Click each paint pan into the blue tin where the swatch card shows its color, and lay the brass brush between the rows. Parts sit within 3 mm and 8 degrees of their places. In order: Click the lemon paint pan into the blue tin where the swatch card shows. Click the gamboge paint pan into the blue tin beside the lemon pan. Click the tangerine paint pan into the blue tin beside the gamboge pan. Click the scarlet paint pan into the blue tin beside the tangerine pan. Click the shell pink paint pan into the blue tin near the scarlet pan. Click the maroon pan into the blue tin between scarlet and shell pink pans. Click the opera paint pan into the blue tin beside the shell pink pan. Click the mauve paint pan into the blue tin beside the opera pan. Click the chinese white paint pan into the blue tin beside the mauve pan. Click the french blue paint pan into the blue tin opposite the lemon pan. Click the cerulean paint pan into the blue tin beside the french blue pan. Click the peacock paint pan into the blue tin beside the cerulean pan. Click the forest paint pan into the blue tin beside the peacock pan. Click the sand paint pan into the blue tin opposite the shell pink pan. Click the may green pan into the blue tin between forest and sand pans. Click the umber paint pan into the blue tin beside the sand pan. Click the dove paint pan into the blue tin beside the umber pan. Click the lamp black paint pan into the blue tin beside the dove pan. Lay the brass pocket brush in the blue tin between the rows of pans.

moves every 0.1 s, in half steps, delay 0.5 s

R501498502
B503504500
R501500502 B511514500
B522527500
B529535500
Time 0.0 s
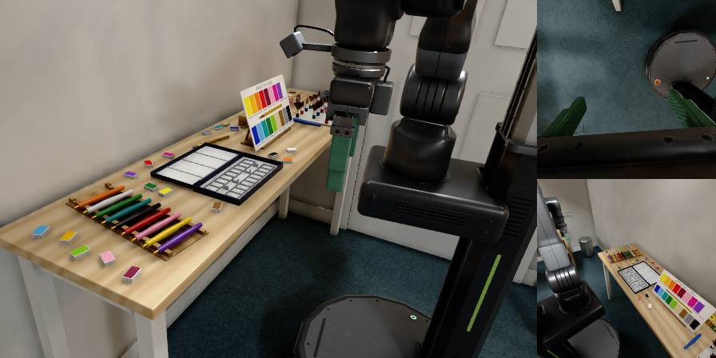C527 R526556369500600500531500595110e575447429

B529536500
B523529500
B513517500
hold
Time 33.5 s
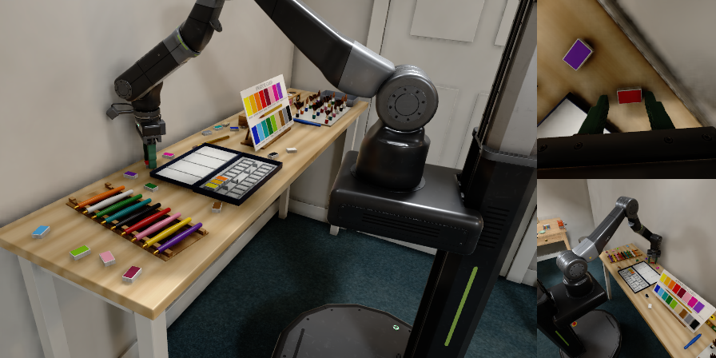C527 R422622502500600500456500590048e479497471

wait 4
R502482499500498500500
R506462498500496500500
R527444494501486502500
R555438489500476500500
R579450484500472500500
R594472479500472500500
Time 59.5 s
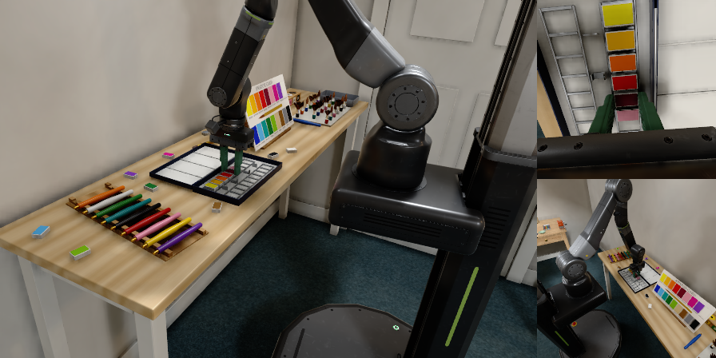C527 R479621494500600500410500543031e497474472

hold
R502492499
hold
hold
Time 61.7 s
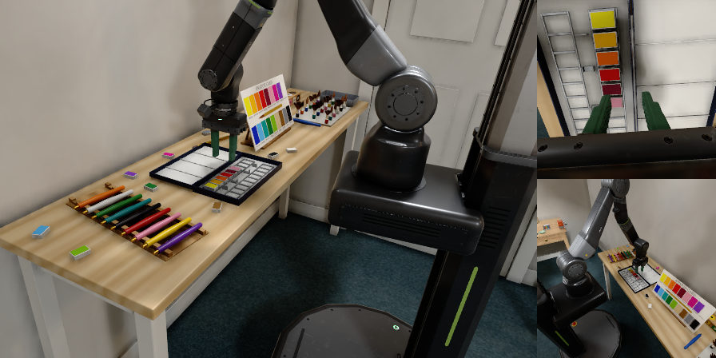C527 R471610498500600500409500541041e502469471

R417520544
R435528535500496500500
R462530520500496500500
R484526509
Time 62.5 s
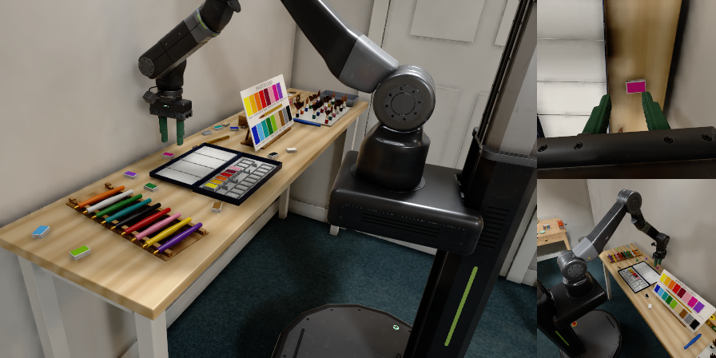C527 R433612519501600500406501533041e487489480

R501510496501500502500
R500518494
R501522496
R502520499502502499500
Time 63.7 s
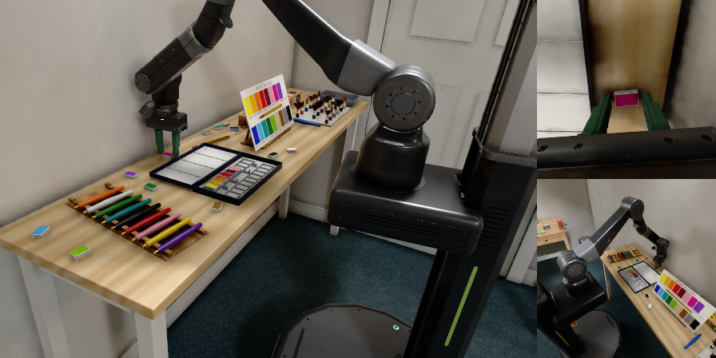C527 R430622519500600501405500533041e483496481

hold
hold
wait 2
R502482499
R506464498
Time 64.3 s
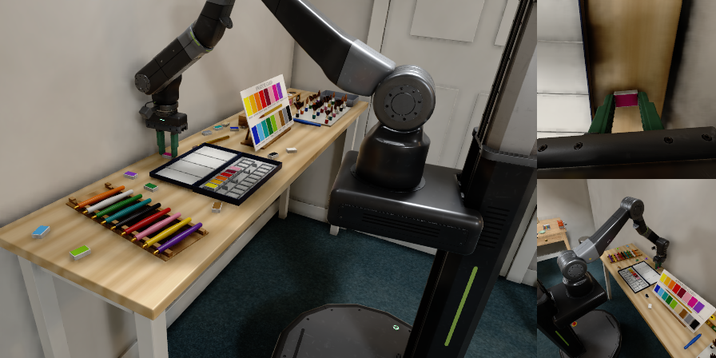C527 R430622519500600501405500533031e483496481

R527444494501502502500
R552438486500504500500
R576450481498506501500
R591472476498506501500
R599486476499506498500
R599494474499504498500
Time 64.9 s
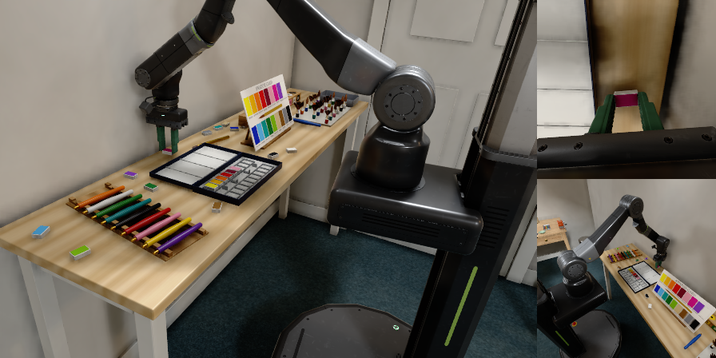C527 R431617519500600501406500533031e484494481

R599500474499504498500
R599502474500506500500
R599506474500506500500
R595512475500506500500
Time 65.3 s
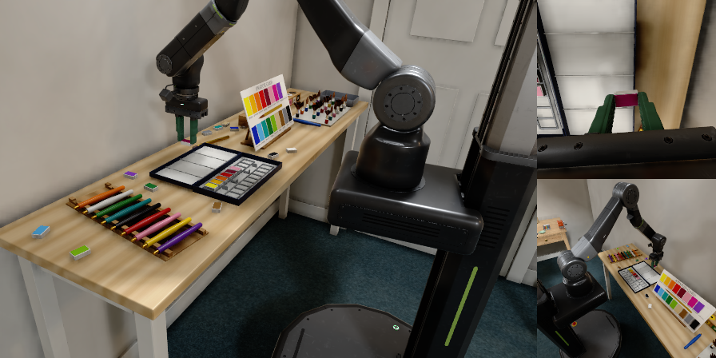C527 R448609515499600500407499537031e494480479

R580522480499504498500
R560528484499504498500
R535528491
R515522495
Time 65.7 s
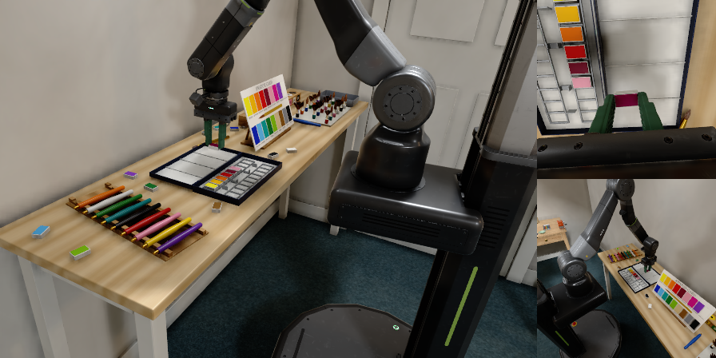C527 R469609510499600500408499540031e503471477

R504512499
hold
hold
R502498499
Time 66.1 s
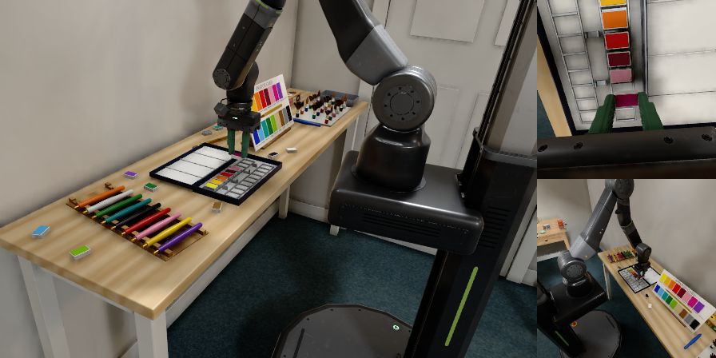C527 R484614506500600500410500543031e505469478

R502500499
R499508498
R497518497
R499520496
R501516497
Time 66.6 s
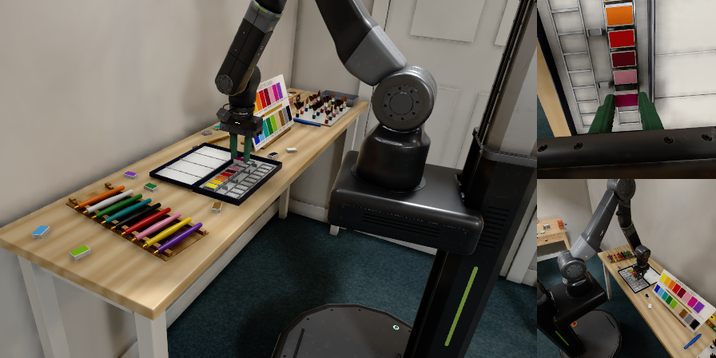C527 R485616506500600500410500543031e504471479

R502518499
R502522499
R502522499
R501526497
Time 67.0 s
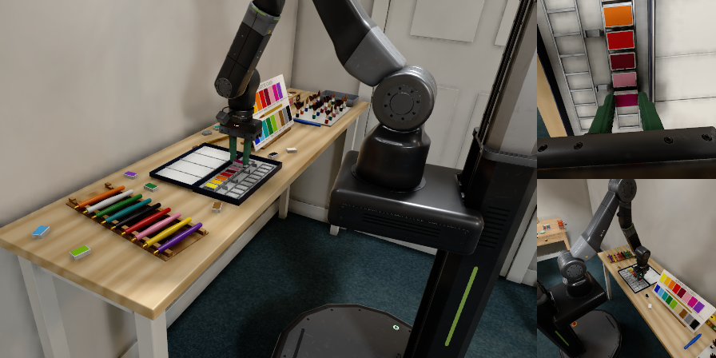C527 R484619505500600500410500543031e502472480

R501528497
R501526497
R502518499
R502508499
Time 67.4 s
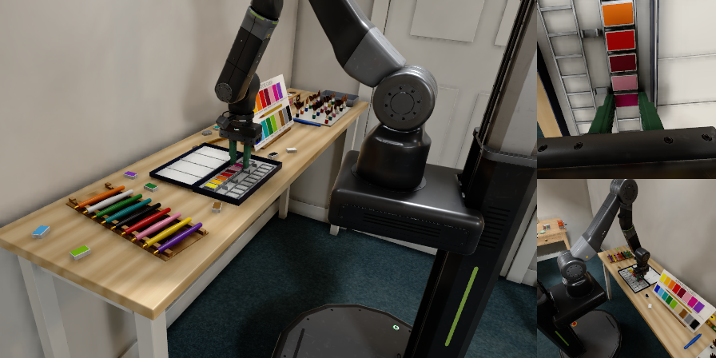C527 R484621505500600500410500543031e500475480

R502500499
R501494497
R501492498
hold
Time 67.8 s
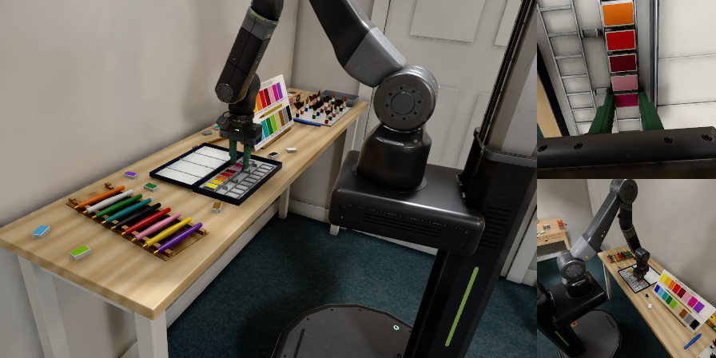C527 R484621505500600500410500543031e500475480

hold
hold
R500494500500500500510
hold
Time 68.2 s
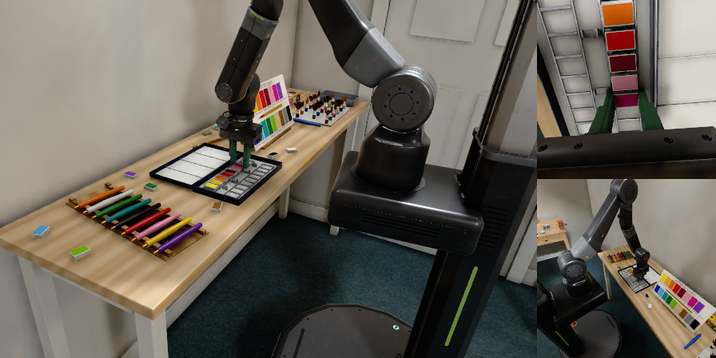C527 R484621505500600500410500543031e500474480

hold
hold
R501496497
R499482498
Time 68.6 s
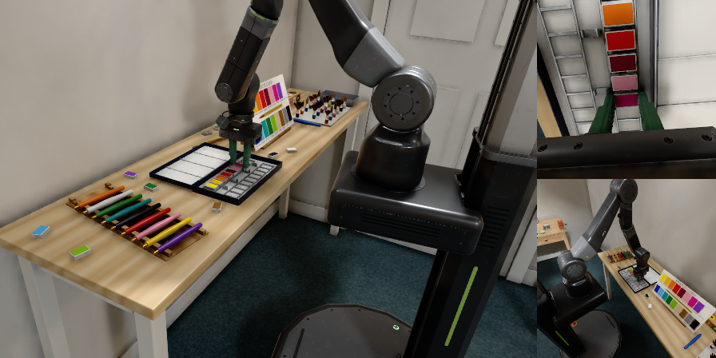C527 R484621505500600500410500543031e500474480

R494464495
R467450487
R435448478
R411462471500498500500
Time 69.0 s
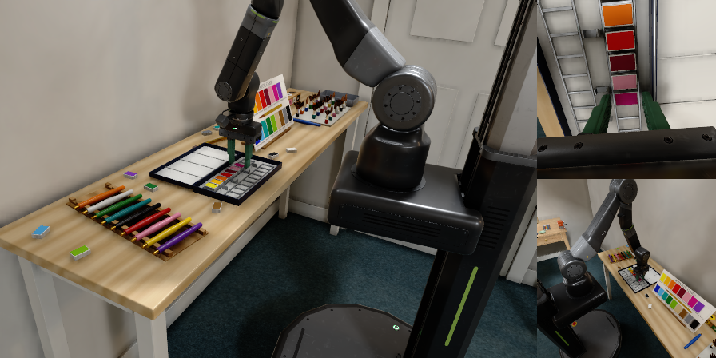C527 R484620505500600500410500543041e501474480

R402480467
R398492467500498500500
R398498469
R400498468499498503500
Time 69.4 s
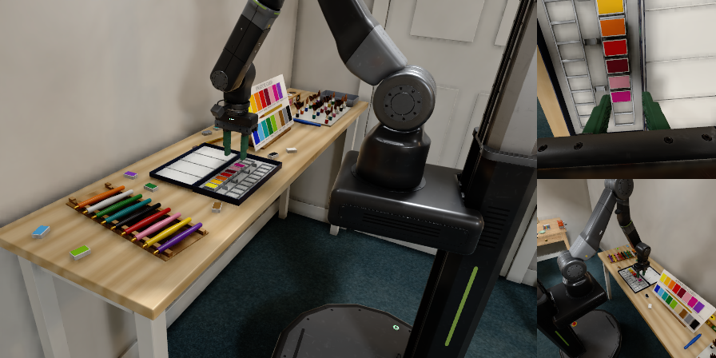C527 R479612504500600500410500543041e504469477

R400498468499498503500
R398500467
R398502467500498500500
R400506468
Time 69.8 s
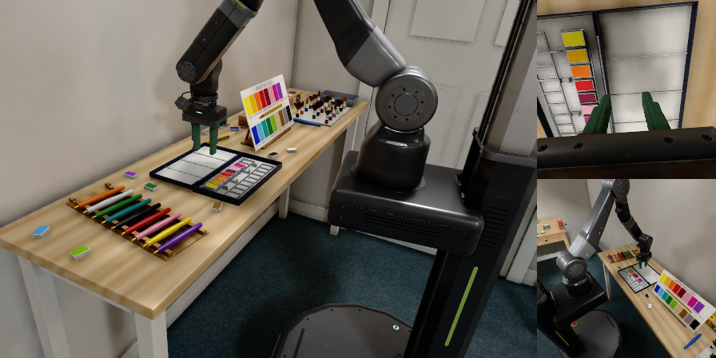C527 R458608497501600500409500542041e500471469

R403510469501498502500
R416522473
R435528480
R463528488498498501500
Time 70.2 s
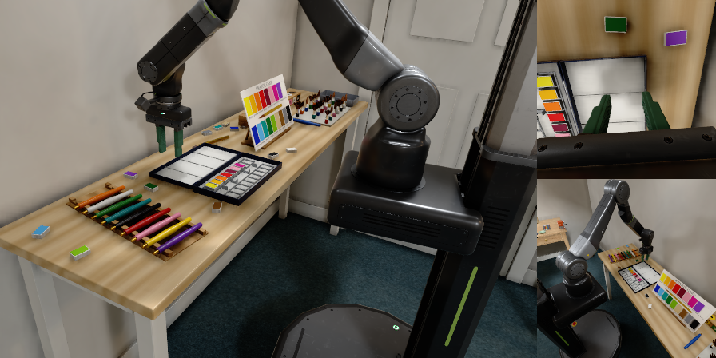C527 R436608490500600500409500541041e491478464

R486522494
R497514499
R500504500501500502500
hold
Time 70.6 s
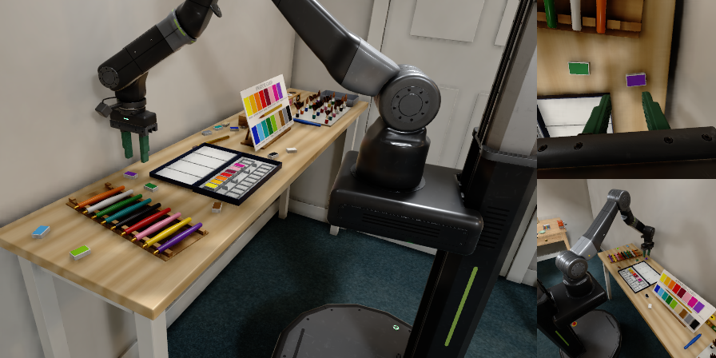C527 R417612484500600500408500540041e482489459

hold
R503498501
hold
R503498501
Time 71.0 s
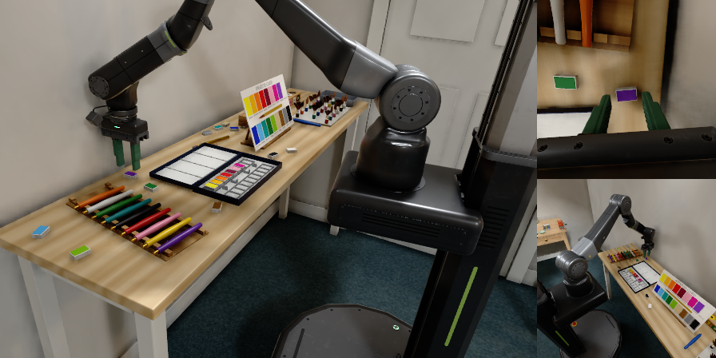C527 R413616483500600500408500539041e478496459

R503498503
hold
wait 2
R501508497
R503518495
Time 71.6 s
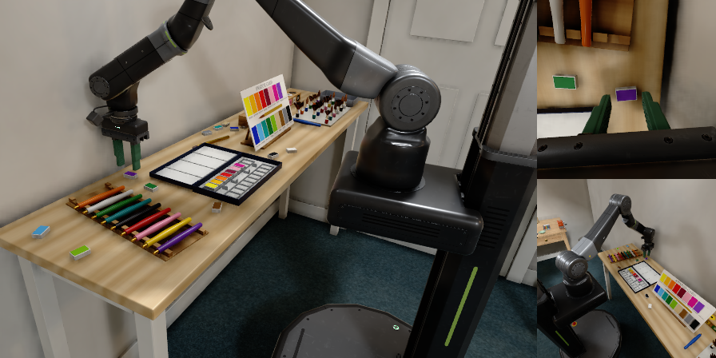C527 R413616483500600500408500539041e478496459

R501522497
R502520499
R502514499
R502508499
hold
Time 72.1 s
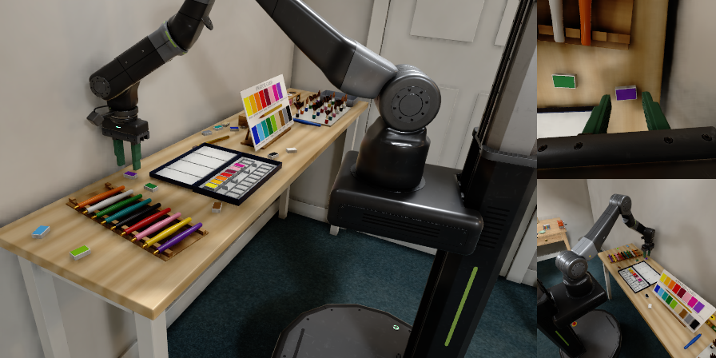C527 R413616483500600500408500539041e478496459

hold
R503498501500498500460
hold
hold
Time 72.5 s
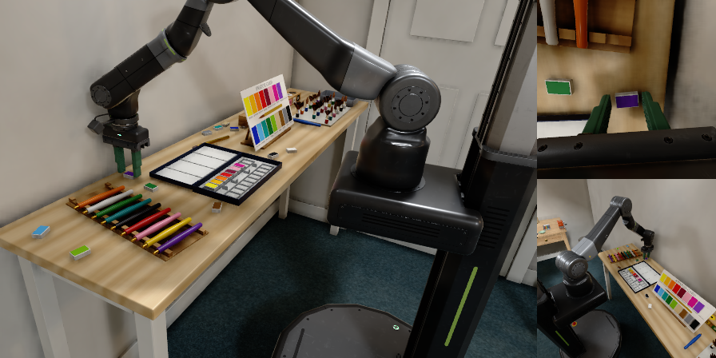C527 R413621483500600500408500539041e476499459

hold
hold
hold
hold
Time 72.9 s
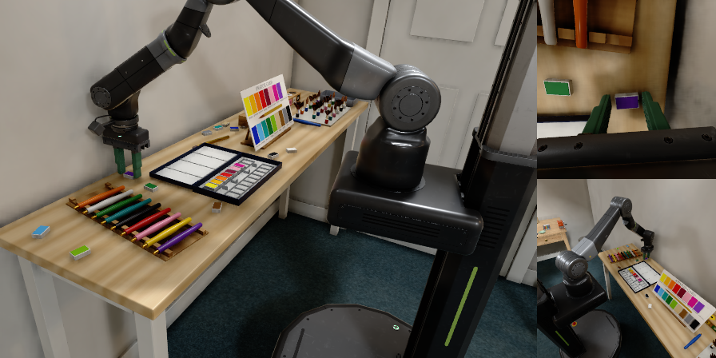C527 R413622483500600500408500538041e476499459

hold
R502478499
R509456501
R537440512500502500500
R568440525
R590454535500502500500
R602476538500502500500
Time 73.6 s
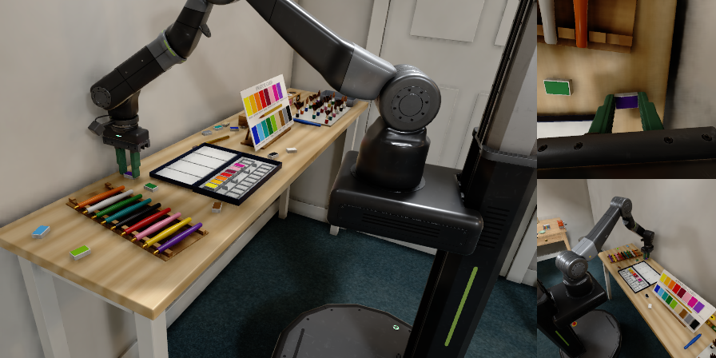C527 R413621483500600500408500538031e476499459

R609492540
R609496540499502498500
R608498538
R608500538502502499500
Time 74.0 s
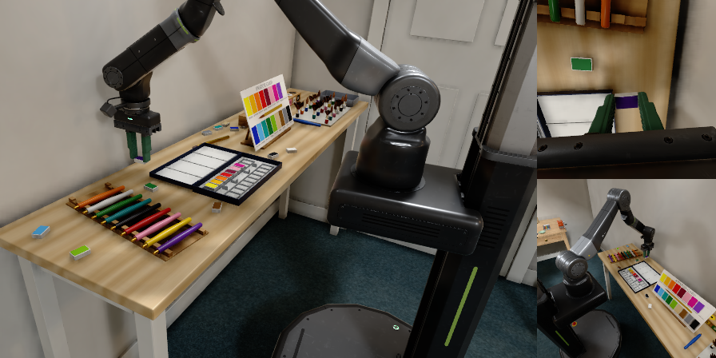C527 R423610486499600500408500539031e483488460

R609500540502502499500
R609500540500502500500
R608504538500502500500
R605510537
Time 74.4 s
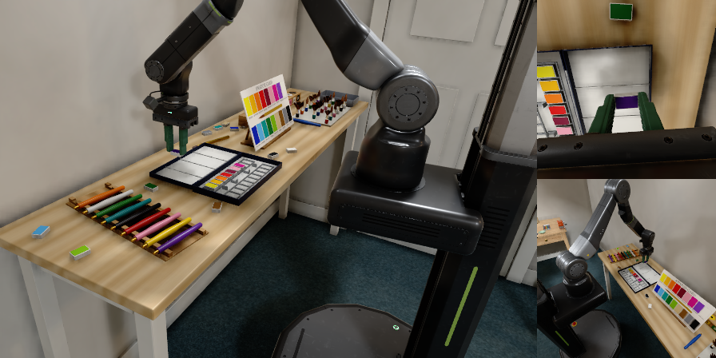C527 R445608495500600500409500541031e493477466

R592520532499502498500
R573528528
R545530517
R521524506
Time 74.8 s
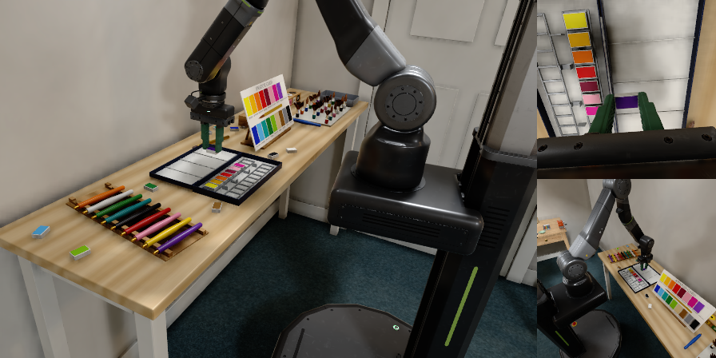C527 R468608503499600500409499542031e502470472

R506514500
hold
hold
R501498498
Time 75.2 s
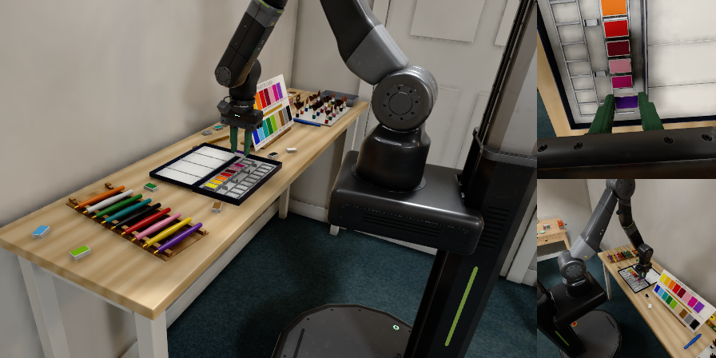C527 R485612509500600499410500543031e507469480

hold
hold
R501500497
R499500496
hold
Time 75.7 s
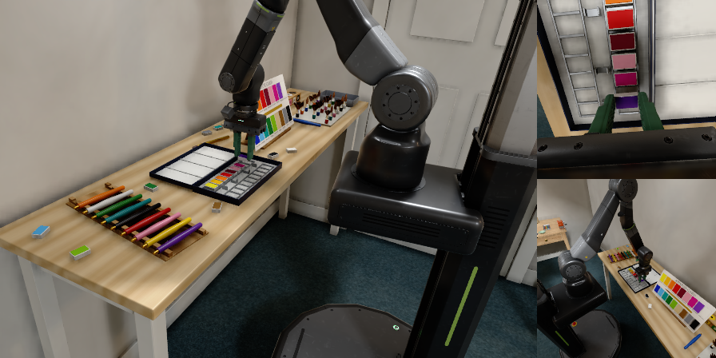C527 R487616510500600500410500543031e505471483

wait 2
R502506499501502502500
R500514500
R500518500
R502518499
R502518499
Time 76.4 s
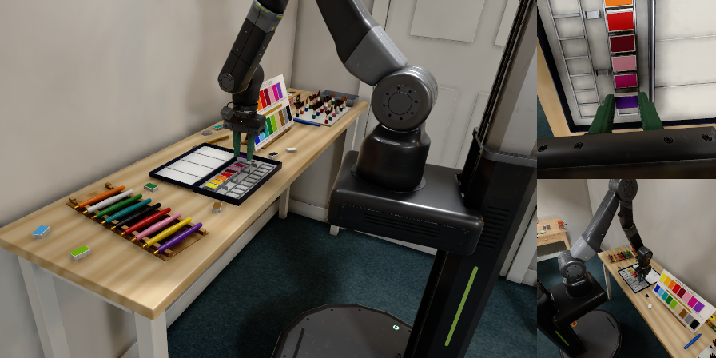C527 R487616510500600500410500543031e505471482

R502522499
R501522497
R501526498
R501528498
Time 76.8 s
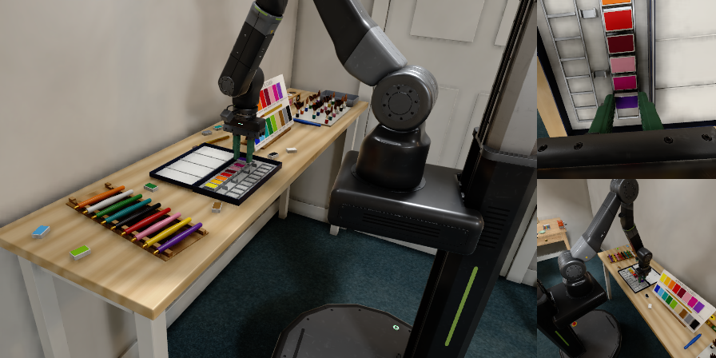C527 R487619510499600500410500544031e503473483

R502526499
R502518499499500498500
R502508499
R501500498
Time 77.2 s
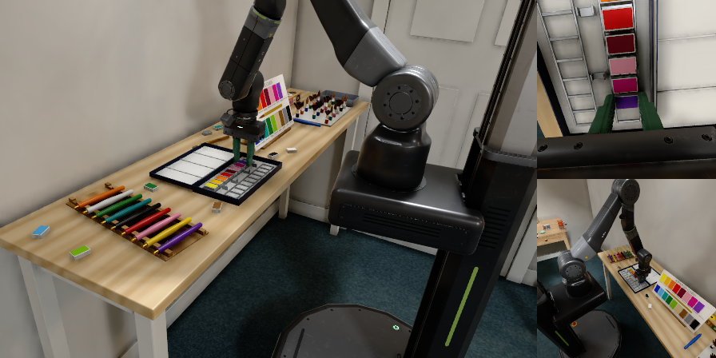C527 R487621510499600500410499544031e502475484

R501494498
R502492499
hold
hold
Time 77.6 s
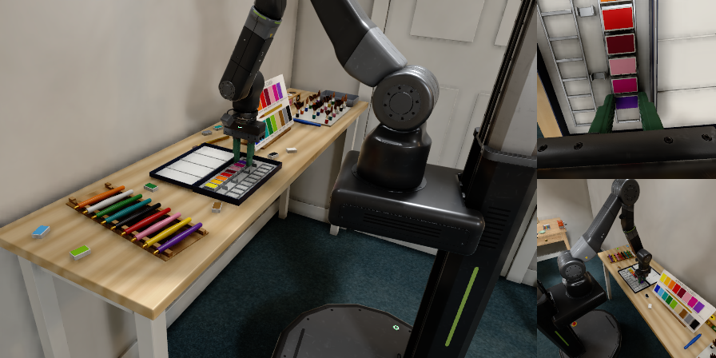C527 R487621510499600500410499544031e502475484

hold
R501494498500500500510
hold
hold
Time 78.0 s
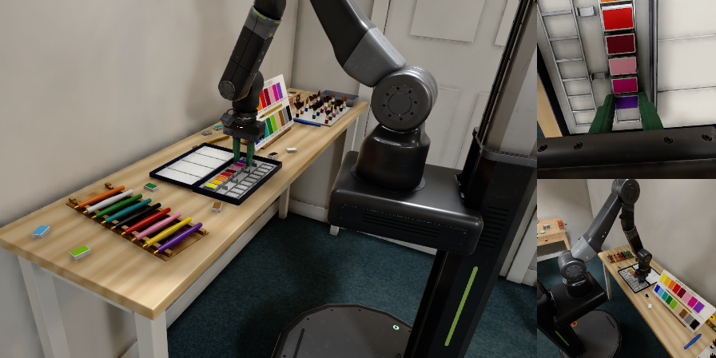C527 R487621510500600500410500544031e502474484

hold
hold
hold
R503490501498498501500
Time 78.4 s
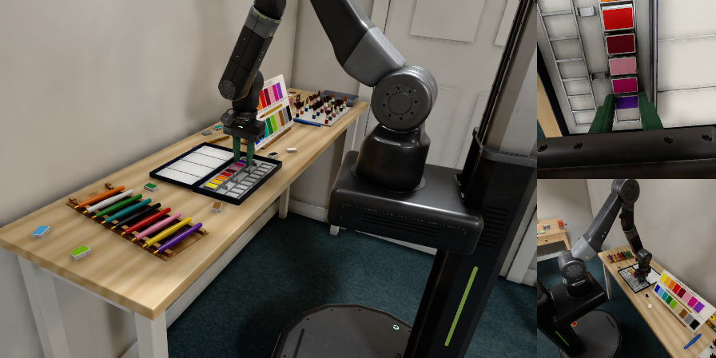C527 R487620510500600501410499544031e502474483

R504472501500496500500
R519456513500490500503
R542450535500480500500
R562456558500472500500
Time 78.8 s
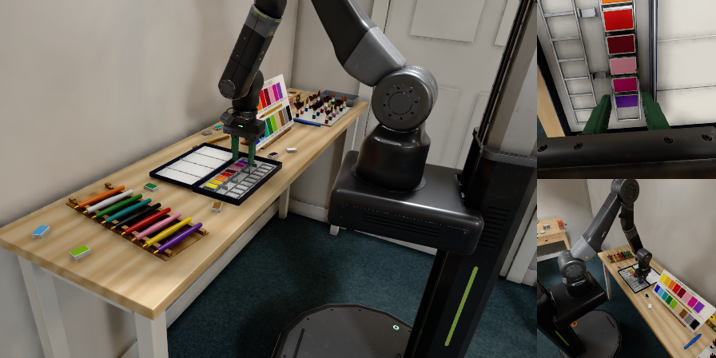C527 R487620510500600501410500544041e502474483

R573472567500470500500
R580488570500470500500
R581496571500470500500
R581502571502470499500
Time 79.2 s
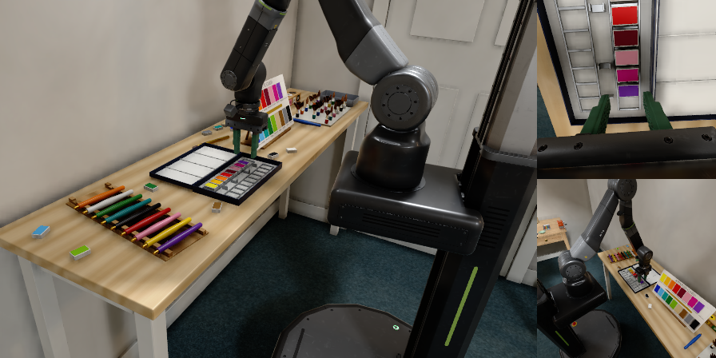C527 R489613512500600500408500538044e507470483

R580508570502470499500
R572516564502472499500
R558526553501474498500
R540532536501480498500
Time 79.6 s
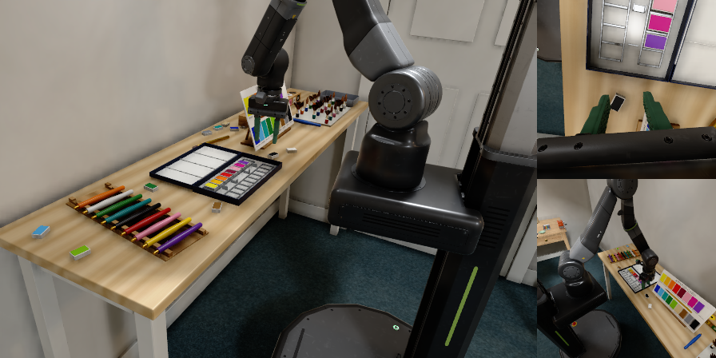C527 R505608527499600500402499517044e519465491

R520528517500488500500
R507518502500494500500
R501508498
hold
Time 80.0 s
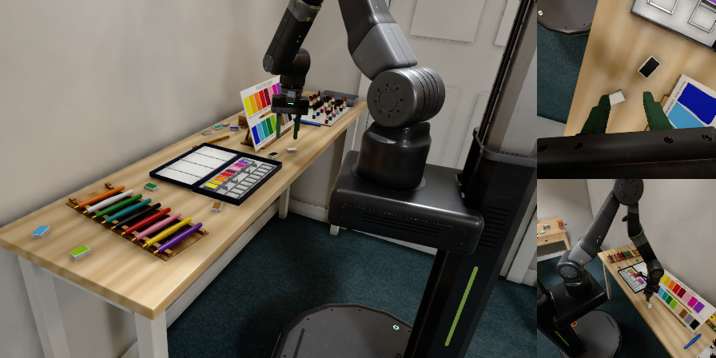C527 R520611541499600500400499496044e528467503

hold
hold
R502506499
R501514497503498501500
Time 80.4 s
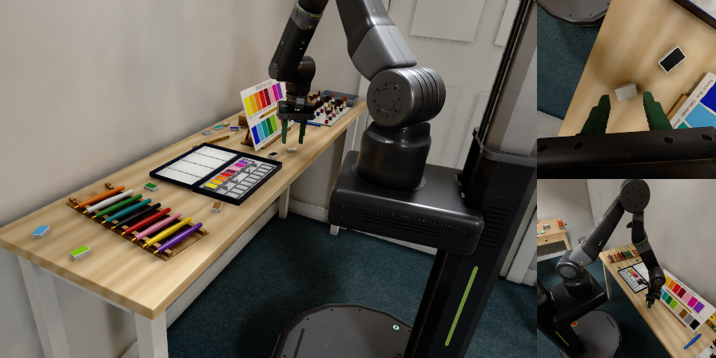C527 R524616545500600500401500488044e529471510

R501520497
R501520497
R502514499
R501508497
R499504498
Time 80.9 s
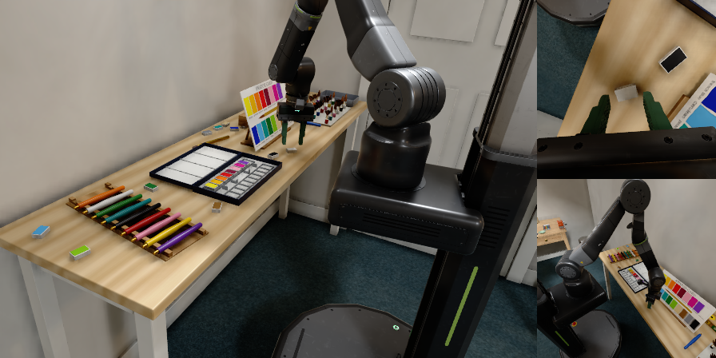C527 R524617545500600500401500488044e528472511

hold
hold
R501498497500500500460
R501498497500500500460
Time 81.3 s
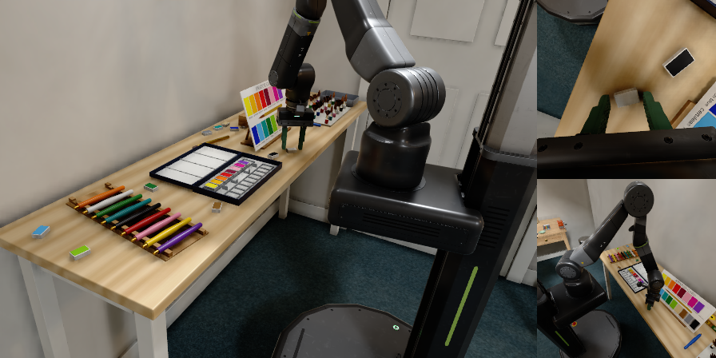C527 R525621545500600501401500487044e527475513

R501498497500500500460
R501498497500500500468
hold
hold
hold
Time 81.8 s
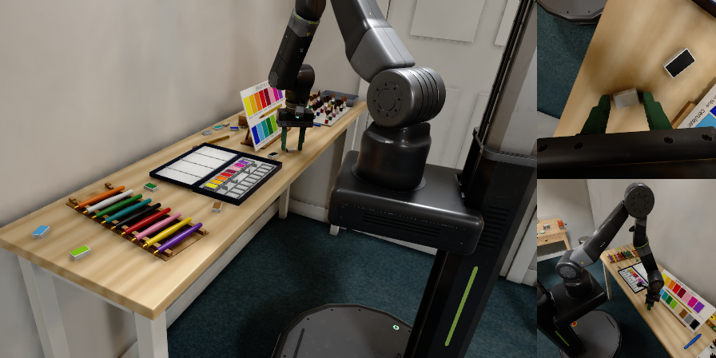C527 R524622545500600501401500487044e526476514

hold
hold
hold
hold
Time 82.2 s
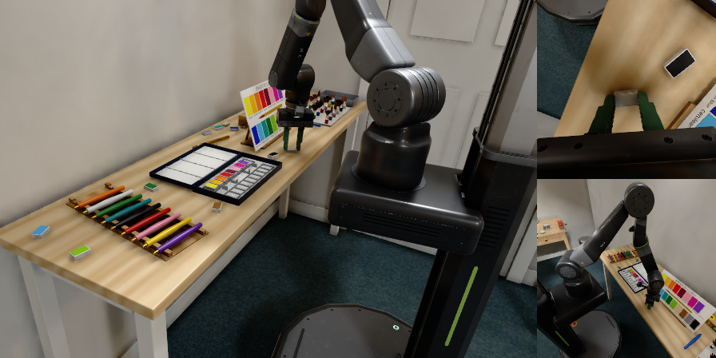C527 R525622545500600500401500487031e526476514

R499482498500502500500
R496464495500506500500
R481448481500514500500
R460442464500524500500
R440454447500530500500
R429474438500532500500
R424490436498532501500
R424496436498530501500
R426504437500530500500
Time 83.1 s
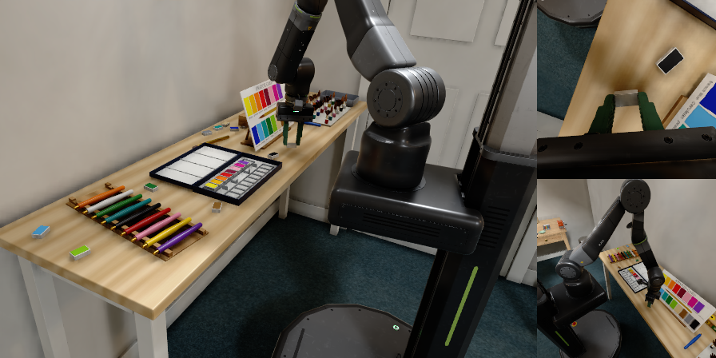C527 R523615543500600500400500492031e528471509

R429510438501530502500
R438520448501528502500
R455526462498522501500
R476528478498514501500
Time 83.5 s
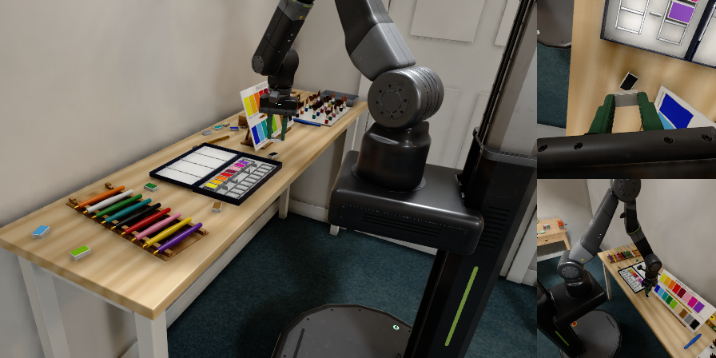C527 R508609531500600500401500515031e522466496

R493522490501510502500
hold
R502502499
hold
